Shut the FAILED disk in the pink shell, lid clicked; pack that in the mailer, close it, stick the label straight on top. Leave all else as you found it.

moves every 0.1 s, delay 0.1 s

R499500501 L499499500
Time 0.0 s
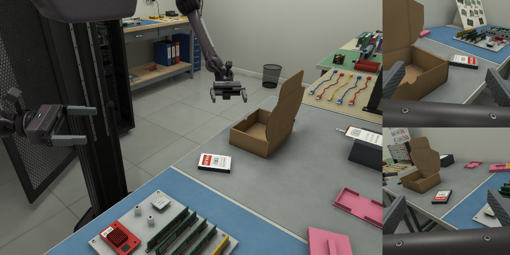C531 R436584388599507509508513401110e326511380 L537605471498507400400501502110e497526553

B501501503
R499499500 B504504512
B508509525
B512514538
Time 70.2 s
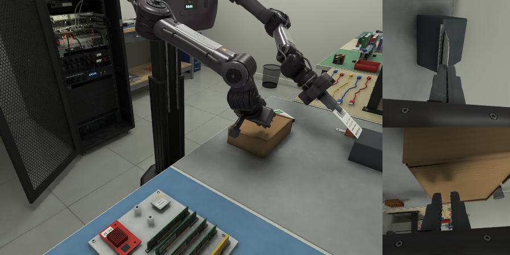C531 R560610433548568555425500566012e471529441 L620597441564555446542416465000e598549558

L470480519500500499500
L465485515499500499500
L458491511498500498500
L453495509498500497500
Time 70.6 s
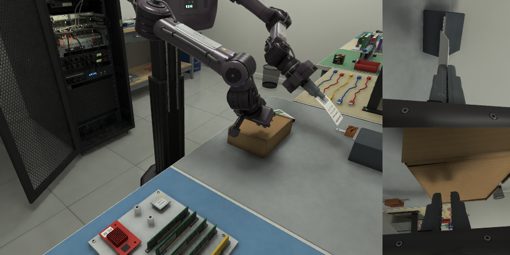C531 R560609433548568555425500567012e472529441 L604591447565552445540415466000e601547561

L449498508498501497500
L448499507498501497500
L448501507497500497500
L448503507497500497500
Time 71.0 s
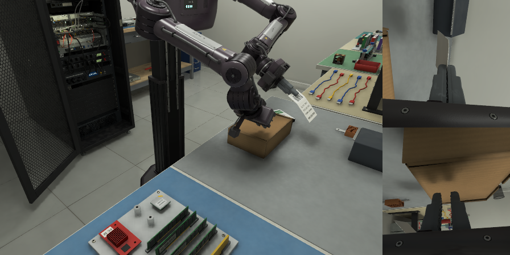C531 R560609433548568555425500567012e472529441 L581591450567547442535412470000e601539549

L450506506498500497500
L454508504498500497500
L463508503
L473506502499501499500
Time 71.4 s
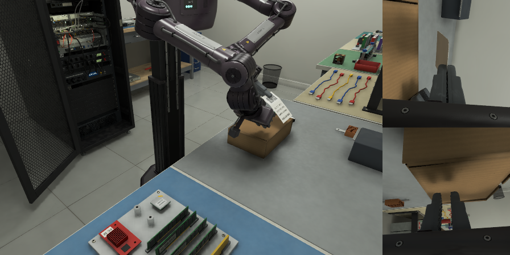C531 R560610432548568555425500567012e472529441 L563595451568543441532410472000e592536534

L486504503
hold
hold
hold
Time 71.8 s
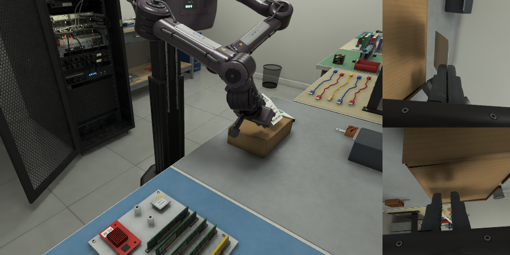C531 R560610433548568555425500567012e472529441 L561595452568542440532409472000e590536532

L500499501
hold
hold
L499499502
hold
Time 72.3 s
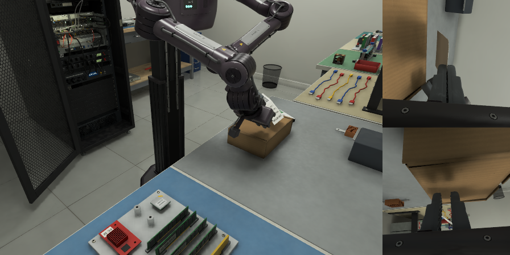C531 R560610433548568555425500567012e472529441 L561595452568542440532409472000e590536532

hold
hold
L499504502
L499510502
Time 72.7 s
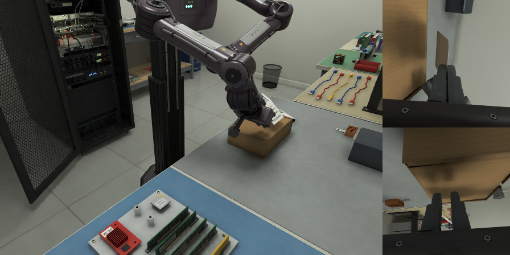C531 R560610433548568555425500567012e472529441 L561596452568542440532409472000e590536531

L498515503
L497517504
L496516505
R500499503 L495516506
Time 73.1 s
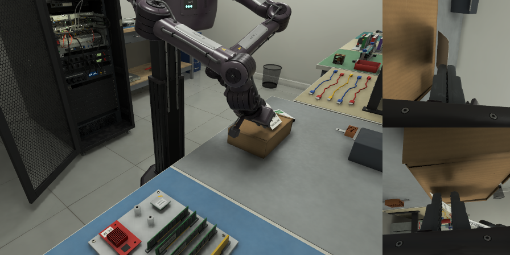C531 R560610432548568555425500567012e472529441 L560602452568542440532409472000e587539530

R502500506 L495515506
R506500510 L494515506
R510501515 L495515506
R512502517 L496515505
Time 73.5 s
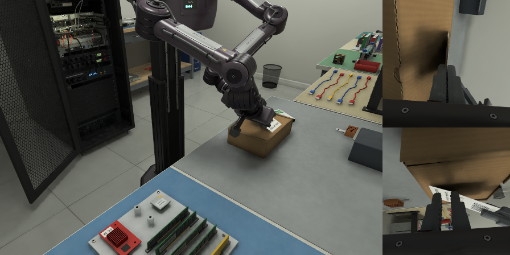C531 R562610435548568555425500567012e472530441 L557609454568542440532409472000e584541529

R513504518 L498512504
R513505517500499499500 L498508503
R509507514
R506507510 L499501502
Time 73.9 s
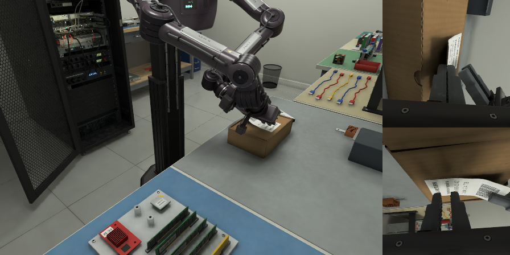C531 R567612441548568555425500566012e475532443 L557614455568542440532409472000e582543529

R503507506
R501507504
R500506503
R499505502
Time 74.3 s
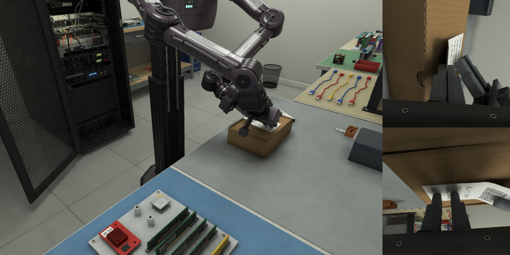C531 R569615443549567555425500566012e478533444 L557614455568542440532409472000e582543529

hold
hold
L499499502500500500510
L499499502500500500509
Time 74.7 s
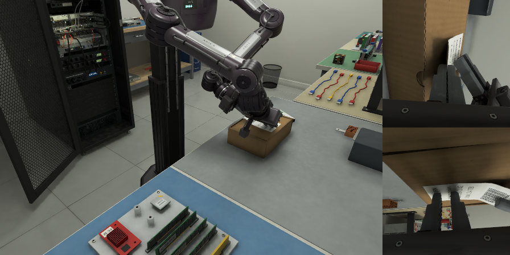C531 R569615443549567556425501566012e478534445 L557614455568542440531409472000e582543529

R497505503
hold
hold
L497497504
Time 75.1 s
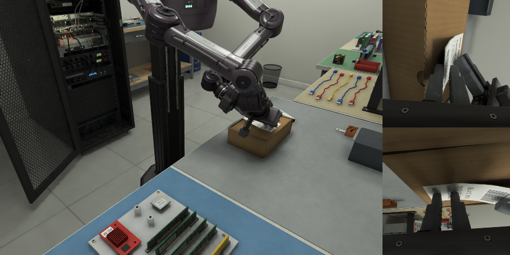C531 R569615443549567555425501566012e478534445 L556614456568542440531409472008e582543529

L494495507
L492493507500501502500
L492492506500503504500
L496494502501506507500
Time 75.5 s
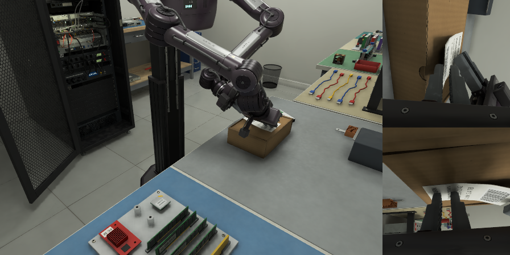C531 R569615443549567556425501566012e478534445 L553612458566544439533410471008e584542529

L500495497502508510500
L504497494503510513500
L507498491502511514500
L509498489502510513500
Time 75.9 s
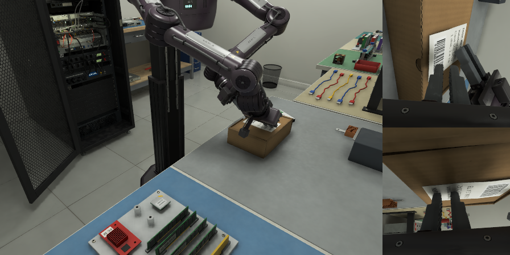C531 R569615443549567556425501566012e478534445 L553611456550556434543418463008e593545543

L510499489502508511500
L512503489501506507500
R497505501 L513506488500504504500e501506512
L511508490
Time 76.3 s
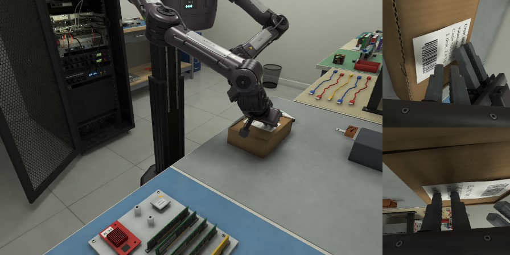C531 R569615443549567555425501566012e478534445 L559612450533563430550425456008e596551555

L507509493
L502508498
L497506503
L492504507
